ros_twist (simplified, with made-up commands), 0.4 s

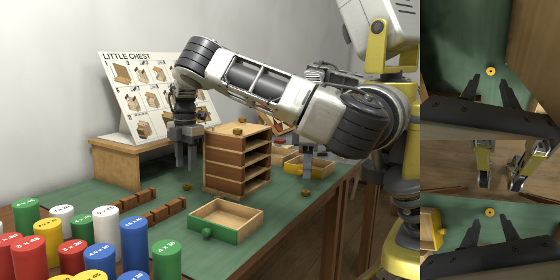R 233 -66 72, 0 0 -100, -33 94 0, 44. L 531 102 78, 0 1 -100, -99 16 0, 44. Base. Camera -110 825 383, 59 -77 -23, -79 -61 0

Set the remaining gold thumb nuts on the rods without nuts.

right_twist: {linear: {x: 0.000, y: 0.000, z: 0.000}, angular: {x: 0.00, y: 0.00, z: 0.10}}
right_gripper: {position: 0.044}
left_twist: {linear: {x: -0.001, y: -0.001, z: -0.013}, angular: {x: 0.00, y: 0.00, z: 0.00}}
left_gripper: {position: 0.044}
cmd_vel: {linear: {x: 0.000, y: 0.000}, angular: {z: 0.000}}
